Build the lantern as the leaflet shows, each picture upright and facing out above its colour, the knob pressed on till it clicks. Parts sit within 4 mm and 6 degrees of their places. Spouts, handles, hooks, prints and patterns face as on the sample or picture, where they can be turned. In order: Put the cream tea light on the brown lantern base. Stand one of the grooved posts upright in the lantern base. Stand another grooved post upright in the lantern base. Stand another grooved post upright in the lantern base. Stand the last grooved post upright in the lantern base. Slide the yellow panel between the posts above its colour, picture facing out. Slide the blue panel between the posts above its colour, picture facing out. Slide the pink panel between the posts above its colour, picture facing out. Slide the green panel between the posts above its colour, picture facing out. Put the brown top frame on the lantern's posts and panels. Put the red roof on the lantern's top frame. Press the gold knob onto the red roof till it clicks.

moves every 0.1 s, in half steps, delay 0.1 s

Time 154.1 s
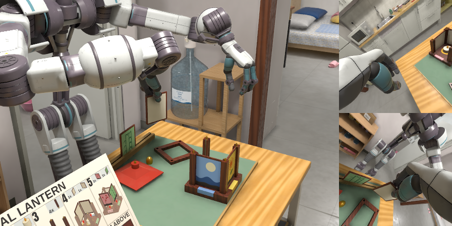C524 R486624566524594524441494581000t522549653i533568655m509567654e388584501 L560622582500600500420500560026t521465653i533419655m509419654e535598710

R555470445500538500500e498484498
R557474445500538498500e500486498
R559476445500538498500e502486500
R559480445500538498500e506486501
R561482442500538498500e508486501
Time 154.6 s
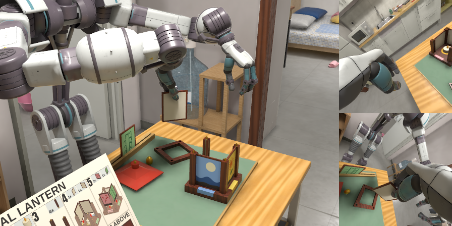C524 R502616551531594515473494596000t522549653i533568655m509567654e389580500 L559622582500600500420500560026t521465653i533419655m509419654e535599710

R561488442500536498500e512490503
R561492444500536498500e514492503
R563490442498538498500e514488505
R563496442498538498500e516490505
R561502444500538498500e518492504
